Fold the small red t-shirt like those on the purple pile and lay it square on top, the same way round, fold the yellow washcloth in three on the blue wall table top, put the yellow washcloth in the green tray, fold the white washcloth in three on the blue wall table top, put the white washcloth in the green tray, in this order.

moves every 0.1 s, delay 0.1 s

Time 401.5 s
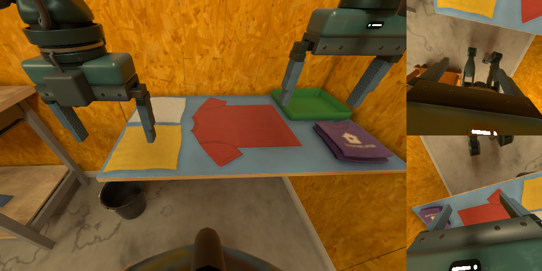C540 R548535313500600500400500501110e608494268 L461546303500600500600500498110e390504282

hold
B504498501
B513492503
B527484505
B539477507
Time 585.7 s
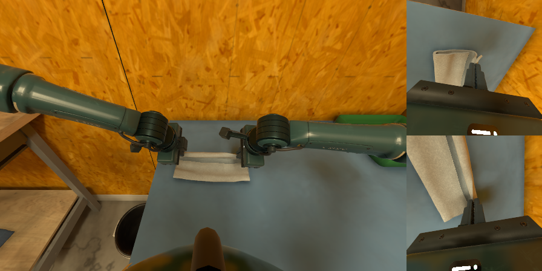C540 R528600342489585551504449586003e606546293 L480601344517585550505449586002e407517302

R500507490513500499500 L499508490513500500500
R499509491512500500500 L499510490512500499500
R499509494509500500500 L500509493509499499500
R500508496506500500500 L500508496506500500500
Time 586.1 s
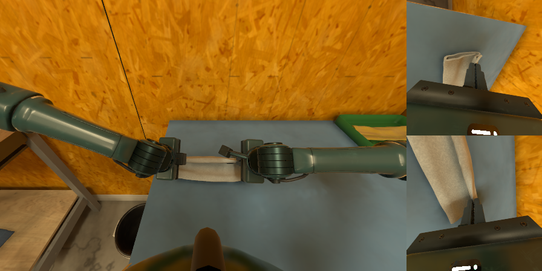C540 R528603338489575565504435576003e607550291 L480604339518575564504435576002e405523303

L500504498503500500500
R500502499 L500502499
hold
hold
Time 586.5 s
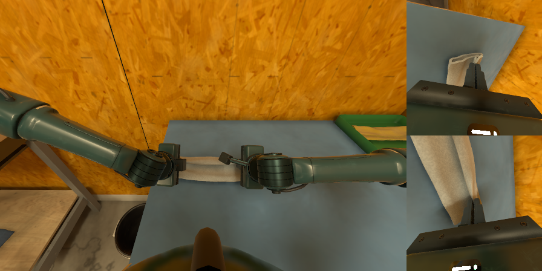C540 R528605337490573568504432573003e607553290 L480606338517572567503432573002e406526304

R500500498 L500499498
R500499496 L500499495
R500499495 L499499493
R500500495 L499500492
R500501496 L500501493
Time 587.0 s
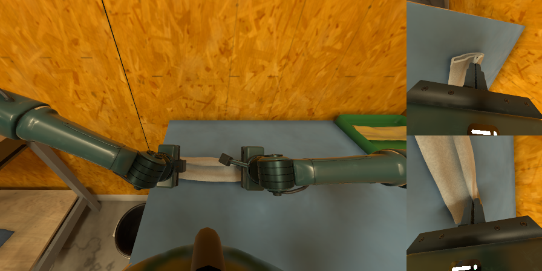C540 R528605335489573568504432573003e607553290 L480605337518572567503432573002e405527304

R500501496 L500501494
hold
hold
hold
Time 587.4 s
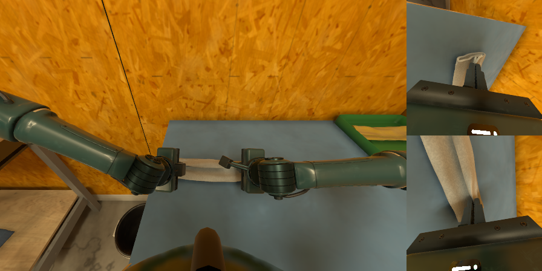C540 R528605334490573568504432573003e608553290 L480605334517572567503432573002e405527304

R500500499496500500510 L500501499495500501510e503492500
R500500498490500500521 L500501498490500501522
R500499499485500501500 L500499498486500501500
R500499499482500501522 L499499498482500501521
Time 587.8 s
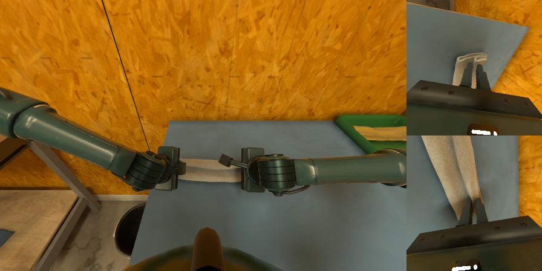C540 R528605334490577563504437577014e607552290 L479606334517577562504437578015e406525303

R500498499481500501500 L500497499480500501500
R500498498481500501514 L500497499480500500514e505483496
R500498498481500501500e494490506 L501497499481500500500
R499497499480500501507 L500497499481500501507
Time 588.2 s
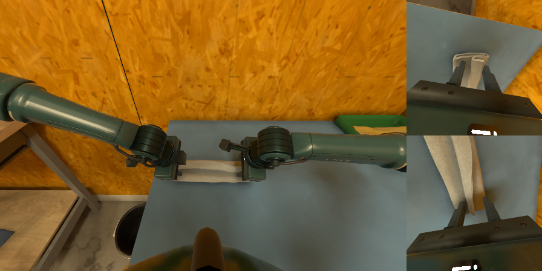C540 R528605333488590541505459591045e607548292 L479605333516591539505460591045e406518302

R499498499481500501500 L501498499482500501500
R500499499482500501500 L501499499482500501500
R500499500484500501500 L500499499484500500500
R500498500486500501500 L500499499486500500500
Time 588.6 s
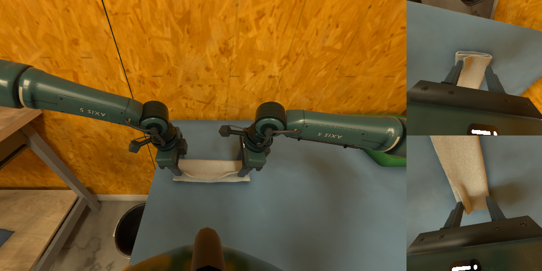C540 R527603333487598515505485599052e604545294 L479604333514598515505485599052e408517302

L500499499491500500500
R500500500497500500503 L501500499496500500503
L500500500
hold
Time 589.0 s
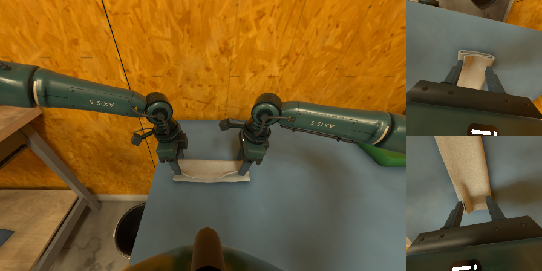C540 R527603333486599502505498600053e602545296 L480604333514599501505498600055e408520303

hold
hold
R500499497 L499497496
R499496494 L498493491499500500497
R498493492499500500500 L494488489e493490493
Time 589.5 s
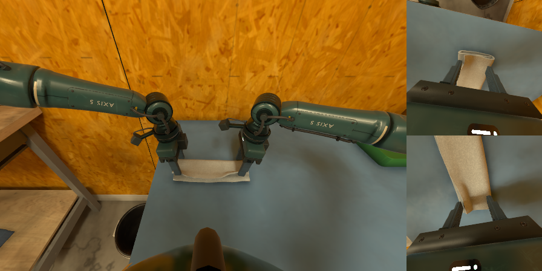C540 R527603332486599502505499600055e602545296 L479603333514599501505498600055e408520303

R496491492498500499497 L489484489499500500496
R490489496499500498500 L480481491
R484489500500500497500 L473481494499499500497
R480492503500500496500 L468483497
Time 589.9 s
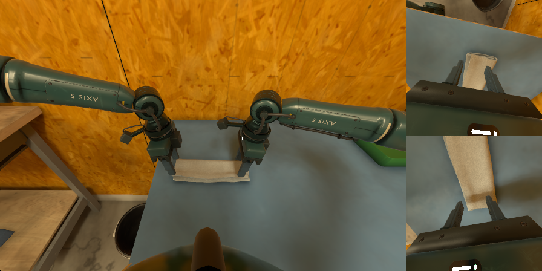C540 R525599330488599501505500600052e600544297 L475597328514599500505500600049e403516299

R479495505499500496500 L466485499
R479497505499500497500 L465487499500499501500
R478499506500500497500 L464488500500499501496e476499477
R479501506500500496500 L464490500e477501477
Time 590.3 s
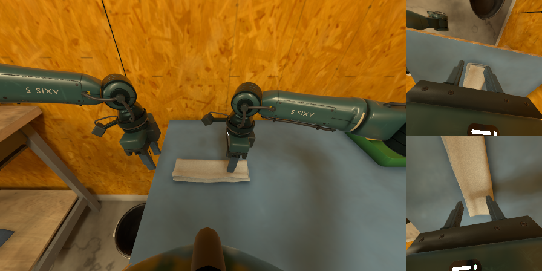C540 R517597331493600500505501600052e591542303 L461590328514599500503500600046e391515290

R479501507500501496500 L464491501e478504477
R482501506500501497500 L468494501e482506481
R485501505500500497497 L473497501e486505484
R489501504 L480498501
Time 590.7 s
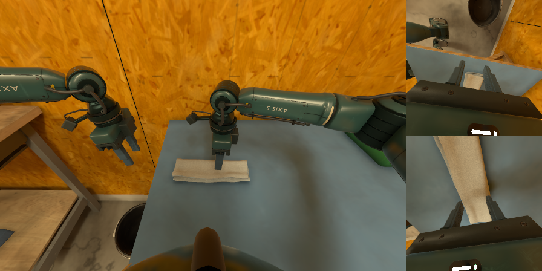C540 R509597334498600500506501600052e580541307 L446587328514599500503500600042e382517281

R491501503501500499500 L486499501500499500497
R496500502 L493500501
R498500501500500500500 L497500501500500500500
L500500500
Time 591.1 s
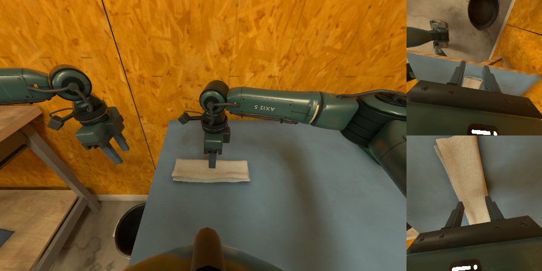C540 R505598335500600500506500600049e576541309 L440586328514599500502500600039e379518277

hold
hold
hold
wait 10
R500506499
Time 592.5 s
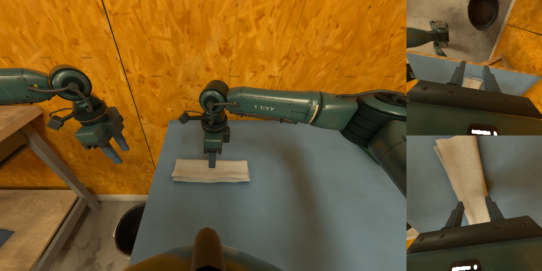C540 R505598335500600500506500600049e575541309 L440586328514599500502500600039e379518277

R500512499
R500516498500499500500
R500517498
R500517498
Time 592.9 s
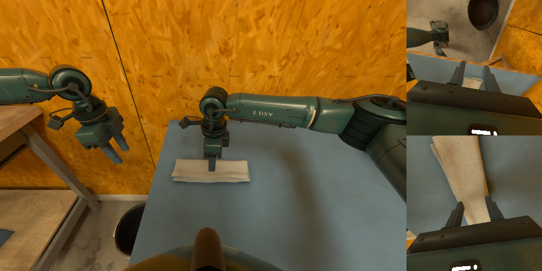C540 R505602335500600500505500600049e575543309 L440586328514599500502500600039e379518277

R499515499
R499511500
R500509499
R500505500
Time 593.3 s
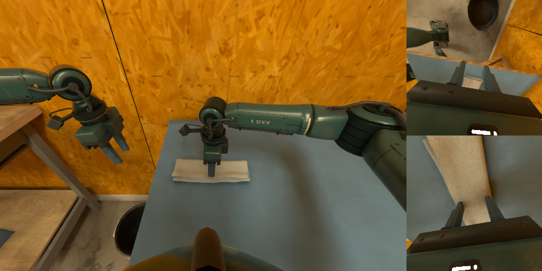C540 R505608334500600500505500600049e575546308 L440586328514599500502500600039e379518277

R500503500
hold
R500502500
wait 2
R500502500500500500494
hold
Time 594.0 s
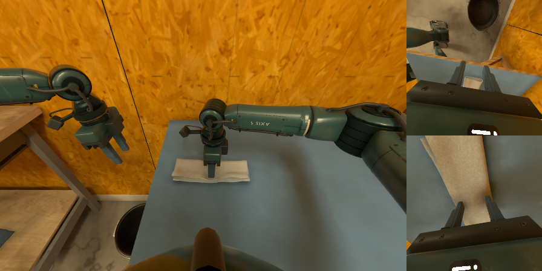C540 R504609334500600500505500600049e575546308 L440586328514599500502500600039e379518277

hold
hold
R500502500500500500494
hold
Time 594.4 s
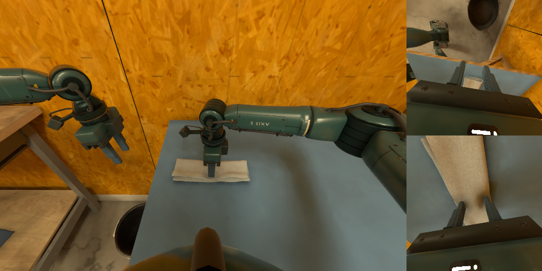C540 R504609334500600500505500600039e575547309 L440586328514599500502500600039e379518277

hold
hold
R501502501500500500493
hold
hold
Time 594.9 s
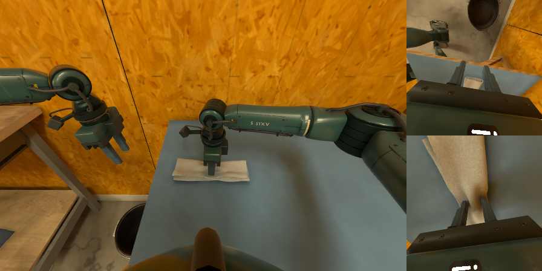C540 R504609334500600500505500600031e575547309 L440586328514599500502500600039e379518277

hold
R500502500500500500494
hold
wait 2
R501502500500500499494
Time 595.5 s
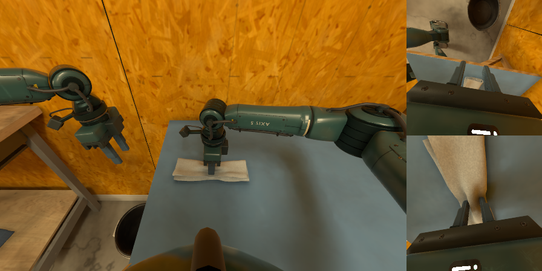C540 R504609334500600500505500600025e575547308 L440586328514599500502500600039e379518277

hold
hold
hold
R500502501500500500490
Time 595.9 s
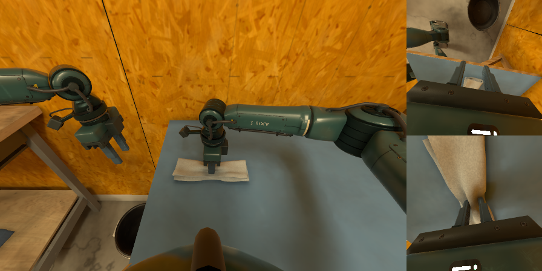C540 R505609334500600500505500600020e575546309 L440586328514599500502500600039e379518277

R500502501500500500490
R500502500500500500493
R500503500500500500493
R500503500500500500494
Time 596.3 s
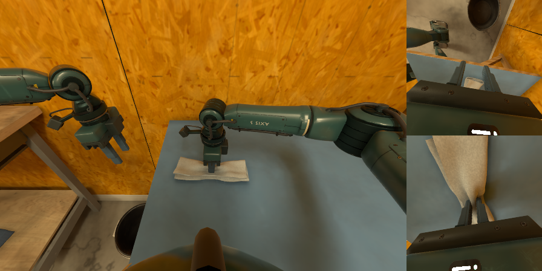C540 R504609334500600500505500600011e575546309 L440586328514599500502500600039e379518277

R500503500500500500494
R500503500500500500494
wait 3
R500500500
R500497500
R500493500
R500489500
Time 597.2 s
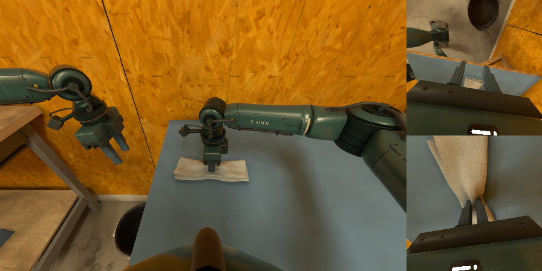C540 R504608334500600500505500600011e575546309 L440586328514599500502500600039e379518277

R500484500
R501480500e502487500
R501476500e503484500
R502475500
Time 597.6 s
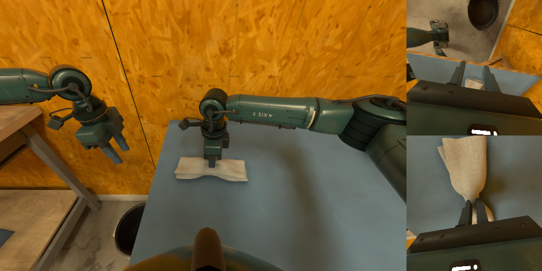C540 R505601334500600500505500600011e575543309 L440586328514599500502500600039e379518277

R503479500
R504482501
R507479501
R511474502
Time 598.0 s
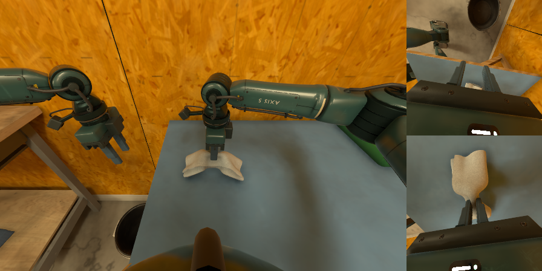C540 R506592334500600500505500600011e577538308 L440586328514599500502500600039e379518277

R520471503
R528470505
R534472506
R538475506500499500500
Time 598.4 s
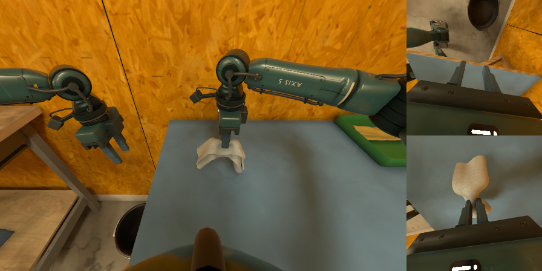C540 R515580336500600500505500600011e583532306 L440586328514599500502500600039e379518277

R541479506
R543484506
R543489508
R545493509
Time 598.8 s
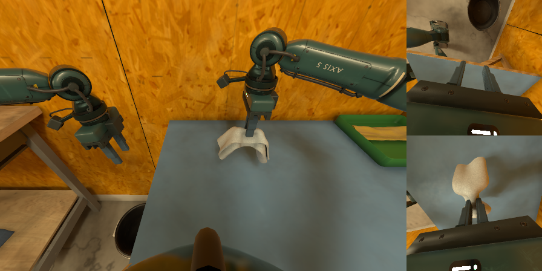C540 R532572338500600500504500600011e594530300 L440586328514599500502500600039e379518277

R545495509500499499500
R545496509
R545496509
R545497510500500500500
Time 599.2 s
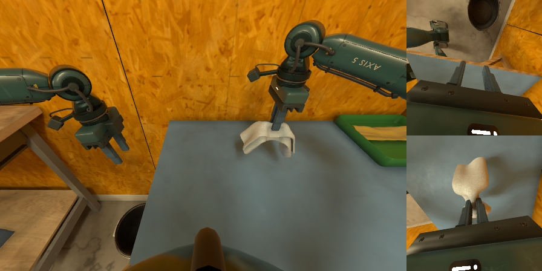C540 R551570342500600500503500600011e604530293 L440586328514599500502500600039e379518277

R545497510
R545497510
R545498511e512498487
R545498511
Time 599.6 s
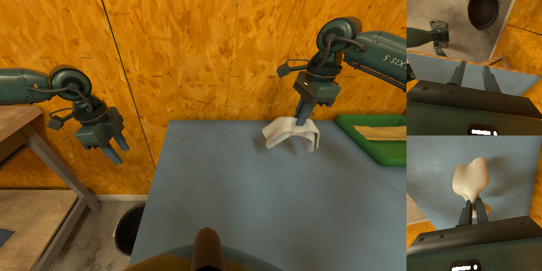C540 R570569347500600500503500600011e611531287 L440586328514599500502500600039e379518277

R544498511500499500500
R544498511
R544498512
R544499512
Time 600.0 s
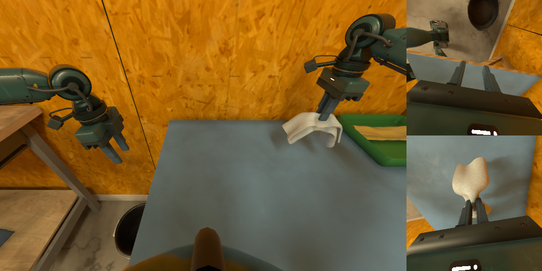C540 R588568351500600499502501600011e614530283 L440586328514599500502500600039e379518277

R544499512
R544499512
R538499510
R532500509
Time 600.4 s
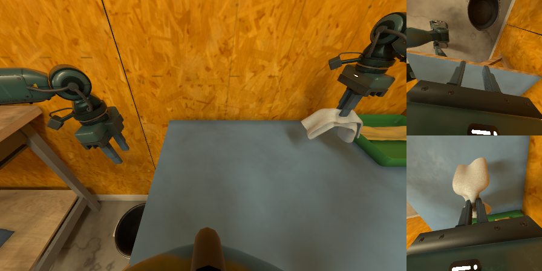C540 R607567356500600499502501600011e614530283 L440586328514599500502500600039e379518277

R524500507
R517500505
R508500503
hold
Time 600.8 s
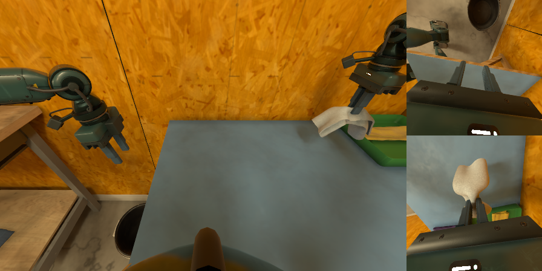C540 R616567359500600499502501600011e612530286 L440586328514599500502500600039e379518277

hold
R500500500501499500500
hold
hold
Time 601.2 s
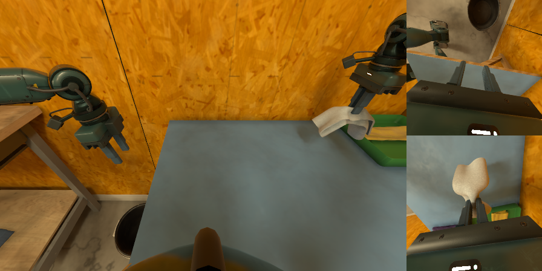C540 R616567359500600500501500600011e612530286 L440586328514599500502500600039e379518277

hold
hold
hold
hold
